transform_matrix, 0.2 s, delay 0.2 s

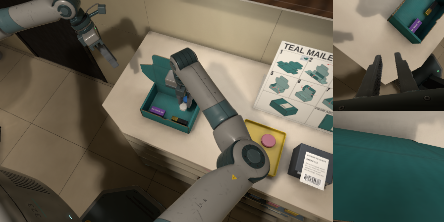R 640 -20 104, 0 0 -100, 23 -97 0, 26. L 578 279 218, 8 -34 -94, -46 -85 27, 26. Base. Camera 282 -291 934, 31 33 -89, 61 -79 -9
right matrix: 0.973 0.230 0.000 0.640 0.230 -0.973 0.000 -0.020 0.000 0.000 -1.000 0.104; gripper: 0.026
left matrix: 0.887 -0.456 0.075 0.578 -0.408 -0.849 -0.336 0.279 0.217 0.267 -0.939 0.218; gripper: 0.026
base: 0.000 0.000 0.000

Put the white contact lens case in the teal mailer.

right matrix: 0.973 0.230 0.000 0.642 0.230 -0.973 0.000 -0.021 0.000 0.000 -1.000 0.044; gripper: 0.024
left matrix: 0.887 -0.455 0.075 0.578 -0.407 -0.849 -0.336 0.280 0.217 0.268 -0.939 0.218
